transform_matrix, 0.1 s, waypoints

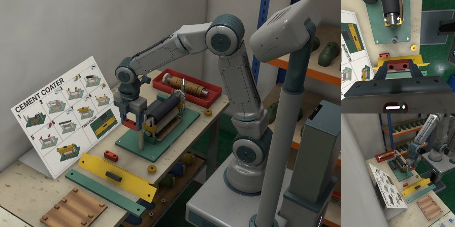R 474 116 189, 0 0 -100, -100 -4 0, 55. Base. Camera -352 1030 1208, 46 -64 -62, -81 -59 1
matrix: 0.043 -0.999 0.004 0.474 -0.999 -0.043 0.002 0.116 -0.002 -0.004 -1.000 0.189; gripper: 0.055
base: 0.000 0.000 0.000

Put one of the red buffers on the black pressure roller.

matrix: 0.050 -0.999 -0.001 0.473 -0.999 -0.050 0.005 0.066 -0.005 0.001 -1.000 0.209; gripper: 0.050
base: 0.000 0.000 0.001
